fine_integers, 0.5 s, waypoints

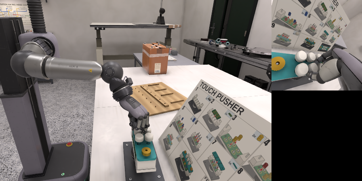R 467 -611 881, 0 1 -100, 67 -74 -1, 12, tips 13 21 104, 12 56 105, 6 37 54, -8 34 49. Base. Camera 362 -1067 1220, 19 90 -39, 98 -20 2
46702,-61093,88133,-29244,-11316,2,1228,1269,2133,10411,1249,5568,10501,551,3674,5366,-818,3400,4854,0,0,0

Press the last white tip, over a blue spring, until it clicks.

46667,-61049,88438,-29310,-11335,-66,1694,1283,1790,10441,1242,5880,10543,545,3675,5409,-818,3398,4942,9,16,1
